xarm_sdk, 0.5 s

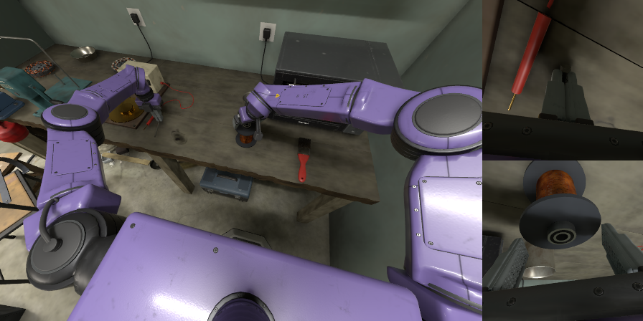R 576 108 848, 38 28 -88, -54 84 3, 94. L 584 553 757, 0 0 -100, 27 -96 0, 5. Camera 116 18 1337, 49 12 -86, 25 -97 0
right.set_servo_cartesian([576.3, 108.1, 848.1, 178.0, 28.2, -148.1])
right.set_gripper_position(850)
left.set_servo_cartesian([583.6, 552.8, 757.2, 179.9, -0.2, 15.9])
left.set_gripper_position(44)

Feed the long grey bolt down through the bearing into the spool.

right.set_servo_cartesian([561.2, 91.8, 874.7, 161.5, 23.3, -172.3])
left.set_servo_cartesian([578.6, 505.6, 851.2, 170.1, -11.5, 6.0])
left.set_gripper_position(0)
